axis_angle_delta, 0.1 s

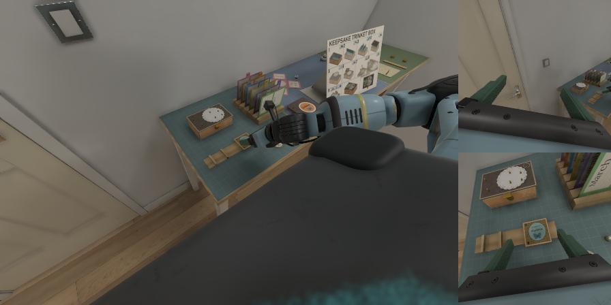R 462 -357 74, 67 2 -74, 3 -100 0, 88. L 338 432 551, 87 -48 -7, -47 -79 -39, 110. Base. Head -34 53. Camera 160 -42 534, 50 -34 -80, -56 -83 0

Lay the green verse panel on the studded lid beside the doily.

right position: 1.0 0.0 -0.8
left position: 0.0 0.0 0.0
base: 0.0 0.0 0.0
head: 0.1 0.0
